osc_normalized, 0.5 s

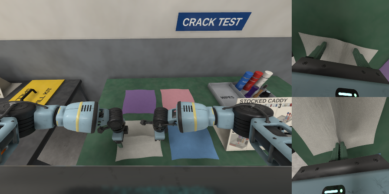R 381 -67 14, 1 0 -100, 100 1 1, 3. L 374 140 15, 0 1 -100, 100 1 0, 85. Base. Head 0 46. Camera 98 0 640, 70 0 -72, 0 -100 0

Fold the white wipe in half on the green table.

[0.000, 0.000, 0.000, 0.001, 0.005, -0.001, 0.90, 0.003, 0.000, -0.034, 0.000, 0.000, 0.000, -0.55, 0.000, 0.000, 0.000, 0.000, 0.000]
